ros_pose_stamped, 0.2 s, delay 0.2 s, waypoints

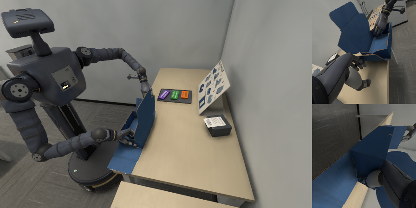R 557 -87 27, 79 -4 -61, -8 98 -17, 0, tips 16 41 124, 21 54 125, 5 51 125, -12 51 120, -27 53 108. L 487 254 94, 6 -18 -98, -63 76 -17, 42, tips 15 -18 124, 21 -75 126, 4 -75 125, -13 -75 122, -28 -78 110. Base. Camera 879 -510 721, -29 73 -62, 94 33 -6
right_pose: {position: {x: 0.5565, y: -0.0866, z: 0.0271}, orientation: {x: -0.073, y: 0.893, z: -0.057, w: 0.440}}
right_gripper: {position: 0.0000}
right_thumb: {thumb_x: 0.0160, thumb_y: 0.0406, thumb_z: 0.1243}
right_index: {index_x: 0.0213, index_y: 0.0542, index_z: 0.1251}
right_middle: {middle_x: 0.0048, middle_y: 0.0512, middle_z: 0.1245}
right_ring: {ring_x: -0.0119, ring_y: 0.0507, ring_z: 0.1200}
right_little: {little_x: -0.0270, little_y: 0.0530, little_z: 0.1085}
left_pose: {position: {x: 0.4867, y: 0.2542, z: 0.0944}, orientation: {x: 0.335, y: -0.938, z: 0.093, w: 0.001}}
left_gripper: {position: 0.0416}
left_thumb: {thumb_x: 0.0150, thumb_y: -0.0184, thumb_z: 0.1241}
left_index: {index_x: 0.0211, index_y: -0.0751, index_z: 0.1255}
left_middle: {middle_x: 0.0040, middle_y: -0.0749, middle_z: 0.1250}
left_ring: {ring_x: -0.0127, ring_y: -0.0752, ring_z: 0.1218}
left_little: {little_x: -0.0278, little_y: -0.0776, little_z: 0.1095}
base: {forward: 0.0000, left: 0.0000, turn_left: 0.000}

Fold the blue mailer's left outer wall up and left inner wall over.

right_pose: {position: {x: 0.5574, y: -0.0858, z: 0.0227}, orientation: {x: -0.074, y: 0.893, z: -0.058, w: 0.439}}
right_thumb: {thumb_x: 0.0154, thumb_y: 0.0630, thumb_z: 0.1150}
right_index: {index_x: 0.0197, index_y: 0.0405, index_z: 0.1193}
right_middle: {middle_x: 0.0042, middle_y: 0.0461, middle_z: 0.1218}
right_ring: {ring_x: -0.0117, ring_y: 0.0510, ring_z: 0.1197}
right_little: {little_x: -0.0262, little_y: 0.0529, little_z: 0.1086}
left_pose: {position: {x: 0.4996, y: 0.2480, z: 0.1044}, orientation: {x: 0.268, y: -0.959, z: 0.090, w: -0.037}}
left_gripper: {position: 0.0419}
left_thumb: {thumb_x: 0.0150, thumb_y: -0.0190, thumb_z: 0.1246}
left_index: {index_x: 0.0212, index_y: -0.0754, index_z: 0.1255}
left_middle: {middle_x: 0.0040, middle_y: -0.0742, middle_z: 0.1252}
left_ring: {ring_x: -0.0126, ring_y: -0.0759, ring_z: 0.1221}
left_little: {little_x: -0.0277, little_y: -0.0770, little_z: 0.1094}
base: {forward: -0.0001, left: 0.0000, turn_left: 0.000}
